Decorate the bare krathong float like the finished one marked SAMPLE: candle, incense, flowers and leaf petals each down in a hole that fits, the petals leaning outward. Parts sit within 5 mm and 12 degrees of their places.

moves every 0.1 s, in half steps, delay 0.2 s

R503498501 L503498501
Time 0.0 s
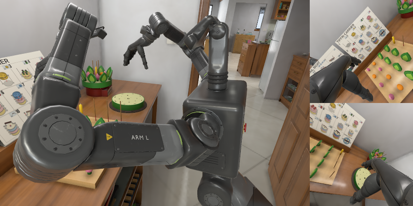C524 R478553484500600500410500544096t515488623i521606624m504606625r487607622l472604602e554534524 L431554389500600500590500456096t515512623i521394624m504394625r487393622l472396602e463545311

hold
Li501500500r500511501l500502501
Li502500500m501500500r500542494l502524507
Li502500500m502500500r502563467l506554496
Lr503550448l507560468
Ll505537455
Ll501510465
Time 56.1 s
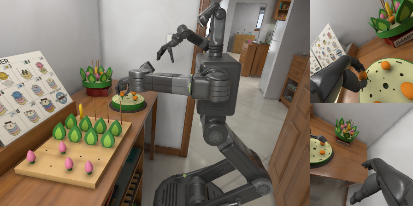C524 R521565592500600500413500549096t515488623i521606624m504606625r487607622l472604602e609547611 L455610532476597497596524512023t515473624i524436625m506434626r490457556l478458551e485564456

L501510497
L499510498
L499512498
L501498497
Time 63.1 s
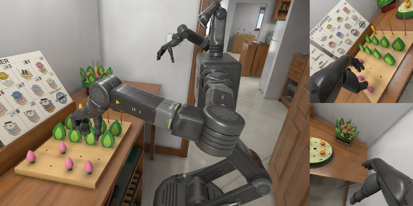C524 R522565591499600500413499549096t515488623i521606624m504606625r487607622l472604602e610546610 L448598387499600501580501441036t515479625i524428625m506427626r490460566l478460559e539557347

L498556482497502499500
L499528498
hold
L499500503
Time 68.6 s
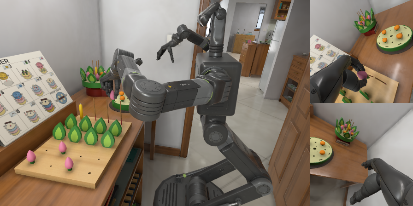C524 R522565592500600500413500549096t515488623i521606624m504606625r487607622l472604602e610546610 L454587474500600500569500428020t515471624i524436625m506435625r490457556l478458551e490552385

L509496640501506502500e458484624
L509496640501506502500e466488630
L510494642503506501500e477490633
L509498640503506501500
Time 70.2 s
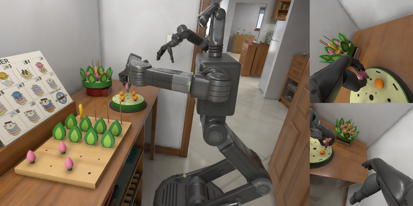C524 R521565592500600500413500549096t515488623i521606624m504606625r487607622l472604602e609547611 L459606558500600501560501420020t515471624i524436625m506435625r490457556l478458551e486558459

hold
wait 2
L501496494
L503496493
hold
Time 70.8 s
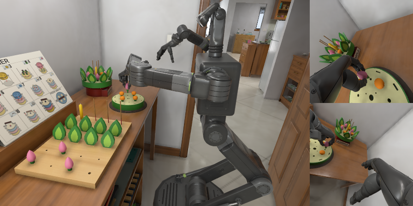C524 R521565592500600500413500549096t515488623i521606624m504606625r487607622l472604602e609547611 L459606558499600501560501420020t515471624i524436625m506435625r490457556l478458551e486558459

L501498497
hold
hold
hold
hold
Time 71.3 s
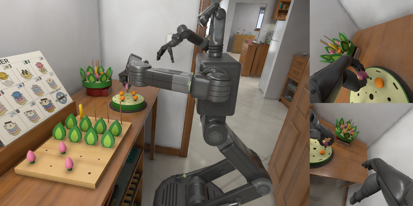C524 R521565592500600500413500549096t515488623i521606624m504606625r487607622l472604602e609547611 L459606558499600501560501420020t515471624i524436625m506435625r490457556l478458551e486557459

hold
L501502497
L501506497499500503500
L502510496499500506500
L503510498500500507500
L503510498500500507500
L502510496
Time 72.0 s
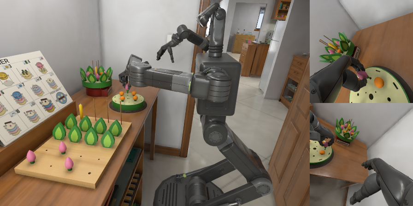C524 R521565592500600500413500549096t515488623i521606624m504606625r487607622l472604602e609547611 L459608558497600500560502420020t515471624i524436625m506435625r490457556l478458551e486558459

L502510496
L501510497
L499510498
L500510500
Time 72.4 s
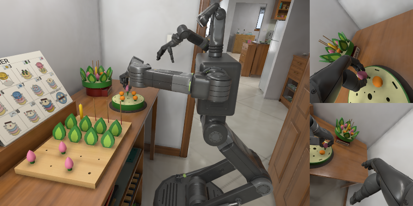C524 R521565592500600500413500549096t515488623i521606624m504606625r487607622l472604602e609547611 L460610557494600500560504420020t515471624i524436625m506435625r490457556l478458551e486559458

L502510499
L502510499
L501510497
L501512497
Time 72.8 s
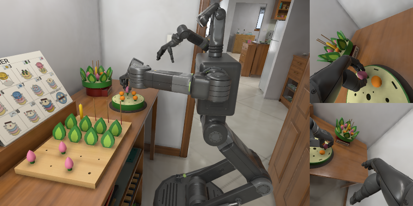C524 R521565592500600500413500549096t515488623i521606624m504606625r487607622l472604602e609547611 L460613558494600500560504420020t515471624i524436625m506435625r490457556l478458551e486561459

L501508497
L501504497
Li499507498m501507497
hold
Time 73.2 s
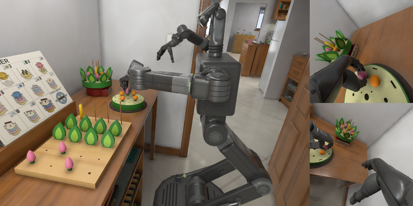C524 R521565592500600500413500549096t515488623i521606624m504606625r487607622l472604602e609547611 L460615558494600500560504420020t515471624i524436625m506435625r490457556l478458551e486562459

hold
Lt501493498i499504499m500504498
L501496497t500499500i499500500m499501500
Lt500501500i500499500m499499500
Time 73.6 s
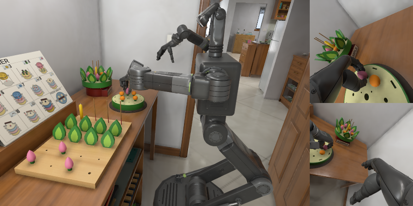C524 R521565592500600500413500549096t515488623i521606624m504606625r487607622l472604602e609547611 L460615557494600500560504420020t515471624i524436625m507435625r490457556l478458551e486562459

Lt500501500i500498500m500498500
Lt500502500i500498500m500498500
Lt500502500i500497500m500497500
Lt500502500
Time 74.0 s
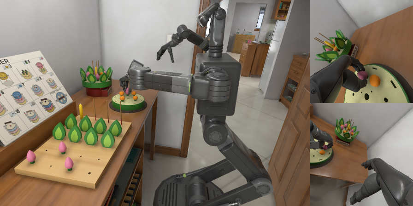C524 R521565592500600500413500549096t515488623i521606624m504606625r487607622l472604602e609547611 L460615557494600500560504420025t515473624i524434625m506433625r490457556l478458551e486562458

L500494500t500502500m500498500r500501502l500500502
L500470500i500499500r500502506l500501504
L499440496t500503500i500497500m500498500r500502504l501503504
L498404482500498500500t500503500i500497500m500497500r500503504l501502505e495444489
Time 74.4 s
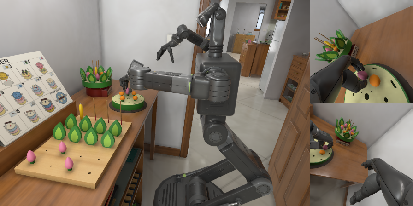C524 R521565592500600500413500549096t515488623i521606624m504606625r487607622l472604602e609547611 L460614557494600500560504420029t515475624i524431625m506431625r490458557l478458552e486561459

L496386464500496500500i500497500r500502504l500500503e491432472
L490392430502494499500l500499503e482438440
L484418400501492497500l500500502e477456412
L478452373499490498500r500499501e476476388
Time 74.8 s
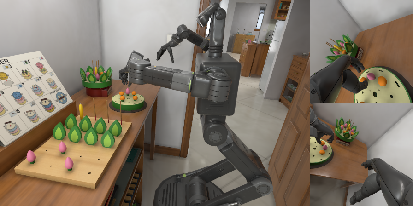C524 R522565592499600500413500549096t515488623i521606624m504606625r487607622l472604602e609546611 L459593551494600501562504421035t514478624i524428625m506428625r490461564l478460558e484549452

L476480362499488498500r500499501e482490382
L475498358499488498500r500499501e489502375
L475502358499488496500r500500501e499502376
L477504357499488496500e509504376
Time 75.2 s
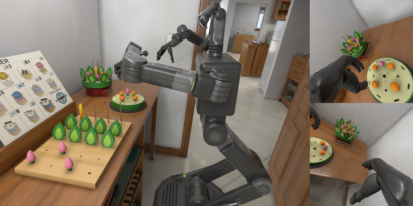C524 R521565592500600500413500549096t515488623i521606624m504606625r487607622l472604602e609546611 L454587525494600500568504426035t514478624i524428625m506428625r490460565l478461559e480546428

L475502358499488498500
L475502358499488498500
L477504357499486498500
L476504360498486497500e542508393
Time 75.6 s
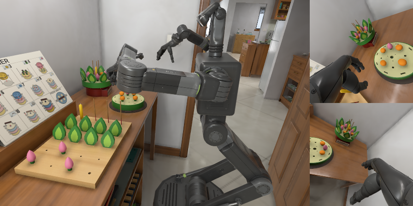C524 R521565592500600500413500549096t515488623i521606624m504606625r487607622l472604602e610546610 L450587501495600500573503432035t514478624i524428625m506428625r490460566l478461559e483548402

L475502358498488497500e552506391
L475502358501488497500e557506402
L475500358501488497500
L476502360499488498500
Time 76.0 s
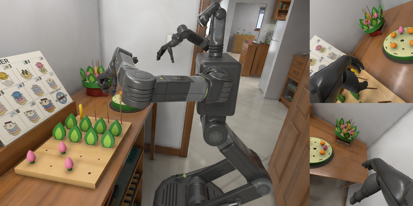C524 R521565592500600500413500549096t515488623i521606624m504606625r487607622l472604602e610546610 L445588472497600499579502438035t514478624i524428625m506428625r490460566l478461559e493550381

L475502358499488498500
L475502358499486498500
L475502358501486497500
L475502361500488500500e562502452
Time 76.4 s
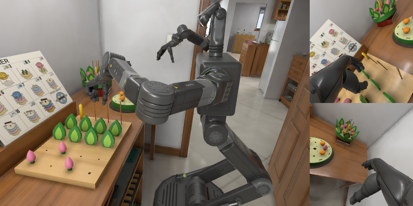C524 R522565592499600500413500549096t515488623i521606624m504606625r487607622l472604602e610546610 L440588444498600500584501445035t514478624i524428625m506428625r490460566l478461559e506553365

Re498504501 L474502359500488500500
L476502360499488498500
L478508361501488497500
L476520367500488500500e542506477
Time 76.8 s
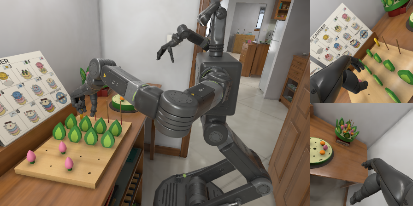C524 R522565592499600500413500549096t515488623i521606624m504606625r487607622l472604602e610547610 L435589416499600500588501453035t514478624i524428625m506428625r490460566l478461559e518555356

L476546374500490500500e534508482
L483574406499494498500e519510490
L489592436499496498500
L493576471
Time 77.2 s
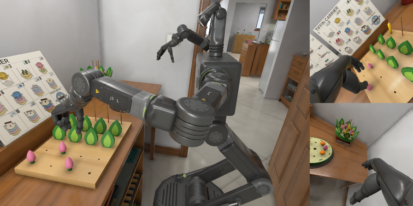C524 R522565591499600500413499549096t515488623i521606624m504606625r487607622l472604602e610546610 L431595390500600500591500459035t514478624i524428625m506428625r490460566l478461559e524556352

L498554489
L498526501
hold
hold
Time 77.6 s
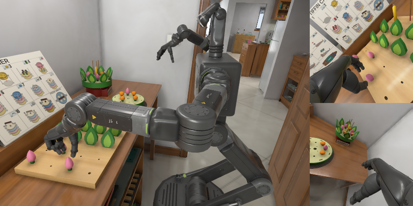C524 R521565591499600500413499549096t515488623i521606624m504606625r487607622l472604602e610546610 L430610384500600500592500460035t514478624i524428625m506428625r490460566l478461559e525559352

L500498500
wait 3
L498498504
hold
hold
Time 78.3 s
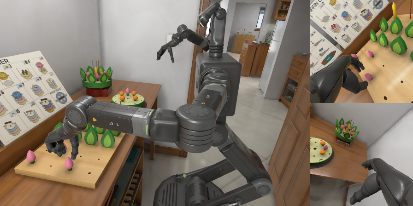C524 R522565591499600500413499549096t515488623i521606624m504606625r487607622l472604602e610546610 L429610384500600500592500460035t514478624i524428625m506428625r490460566l478461559e525559352

hold
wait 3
L500520500500498500500
L500542500
L500554500
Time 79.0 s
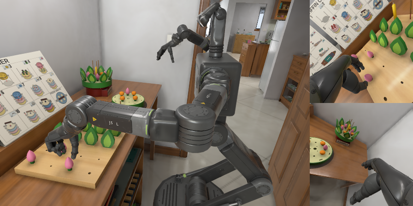C524 R522565591499600500413499549096t515488623i521606624m504606625r487607622l472604602e610546610 L429612385500600500592500461035t514478624i524428625m506428625r490460566l478461559e525559352

L498546501t501497500i500502500m500502500
L498528501t501495500i500504500m500505500
Li500504500
Lt500496500i500504500m500505500
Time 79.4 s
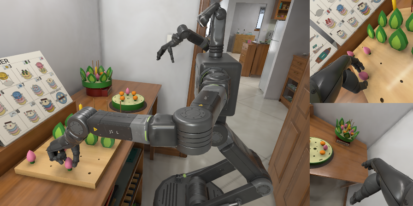C524 R521565591500600500413499549096t515488623i521606624m504606625r487607622l472604602e610546610 L429620385500600500592500461029t515475624i524430625m506431625r490460566l478461559e524561352

Lt500496500i500504500m500505500
Li500504500
Lt500501500i500504500m501500500
Li500505500
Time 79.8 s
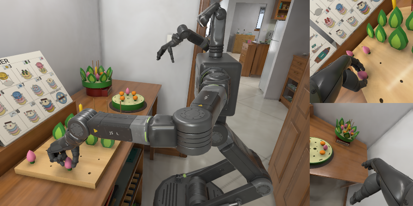C524 R522565591499600500413499549096t515488623i521606624m504606625r487607622l472604602e610546610 L429620385500600500592500461023t515472625i524434625m506435625r490460566l478461559e524561352

Lt500494499i499501500m500503499l501500500
Lt501488497i499502499m500505498r500499498l501500498
L500494500t501491498i499500499m500503499r500500497
L500470500t501492498i500502499m500504499l501500497
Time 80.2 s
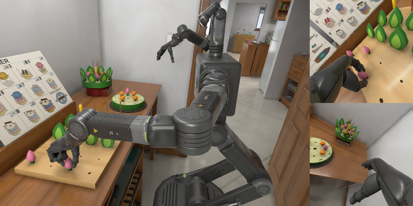C524 R522565591499600500413499549096t515488623i521606624m504606625r487607622l472604602e610546610 L429620385500600500592500461021t515472624i524436626m506435625r490460565l479461559e525561352

L501438504t500492498i500504499m499505498r500500497
L504404524t500491498m499506498r500500497l500500498
L513386549500498500500i499505499r500500497l500500498
L523398585500496500500t500489497m500506498r500500497l500500498
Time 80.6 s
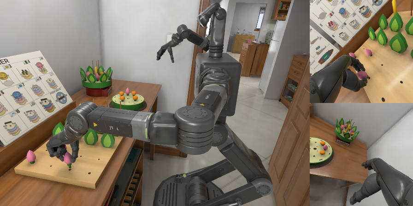C524 R522565591500600500413499549096t515488623i521606624m504606625r487607622l472604602e610546610 L430610386500600500592500461021t516471624i524436625m506435625r491460561l479460556e525559352

L532428613500496500500t500488497i499505499m500507498l500499498e484478508
L537460632500494500500t501486496r499499498l500499498e471482514
L537476636500494500500i499506498l500499498e461488521
L539488642500494500500r500499498e446492534
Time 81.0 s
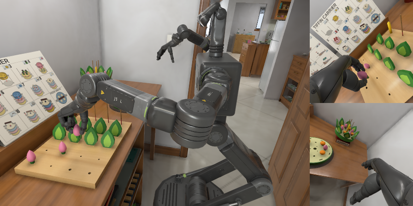C524 R522565591500600500413499549096t515488623i521606624m504606625r487607622l472604602e610546610 L437593410499600500594501465020t515470624i524436625m506435625r490460558l479460553e522555353

L537486643502494499500m500508497r500499499l500499499e437486542
L539490642502494499500e429486552
L540492639501494497500e422484564
L538486640500494500500t500487496r500499499
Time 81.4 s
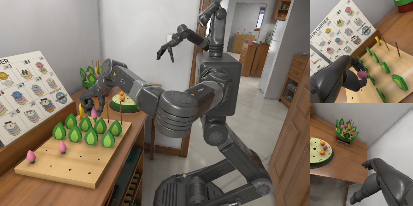C524 R522565592500600500413500549096t515488623i521606624m504606625r487607622l472604602e610546610 L444591435499600500595500468020t515470624i524436625m506435625r490459557l478459551e510553361

L538488640500492500500
L540488639500492500500
L541488641502494499500e425472619
L540488639502494499500
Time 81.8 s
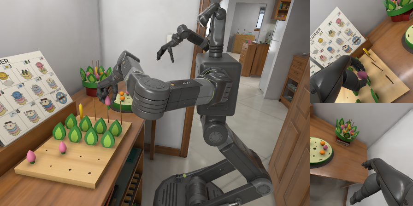C524 R521565592500600500413500549096t515488623i521606624m504606625r487607622l472604602e610546610 L453589466500600499596500474020t515470624i524436625m506435625r490458556l478458551e494549379

L540488639500494500500
L540488637500494500500
L540486639501494502500e471474651
L540486639501492502500
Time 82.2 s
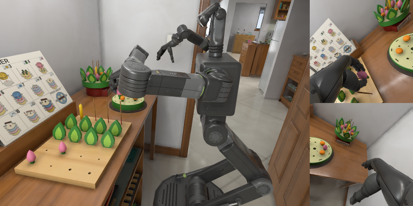C524 R521565592500600500413500549096t515488623i521606624m504606625r487607622l472604602e610546610 L461587495500600499598500478020t515470624i524436625m506435625r490458556l478458551e482545406

L541488638501494502500
L542490640500494500500e511486651
L540494637500494500500e527478645
L540516632501494502500e536492642
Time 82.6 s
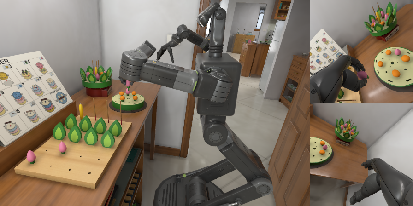C524 R521565592500600500413500549096t515488623i521606624m504606625r487607622l472604602e609547611 L469585523500600499598500483020t515470624i524436625m506435625r490458556l478458551e481541436

L535546618501494502500e539518623
L525580589e531544597
L515598555503498501500e519564564
L505586523e507562532
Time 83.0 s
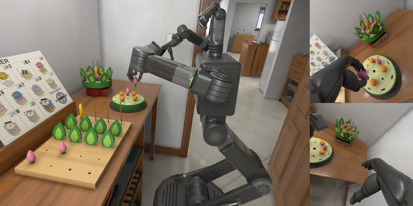C524 R522565592499600500413500549096t515488623i521606624m504606625r487607622l472604602e609547611 L476593544499600499599501486020t515470624i524436625m506435625r490458556l478458551e489543461

L502562503e499554510
L499530496e499534506
Le501514504
hold
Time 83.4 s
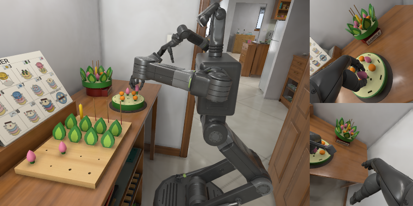C524 R521565592500600500413500549096t515488623i521606624m504606625r487607622l472604602e609547611 L476606547499600500599501486020t515470624i524436625m506435625r490458556l478458551e489553464

hold
L499500498
hold
hold
L501498497
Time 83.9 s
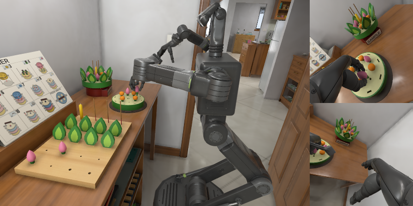C524 R522565592499600500413500549096t515488623i521606624m504606625r487607622l472604602e609546611 L476606547499600500599501486020t515470624i524436625m506435625r490458556l478458551e489553464

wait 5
L499498496
hold
hold
hold
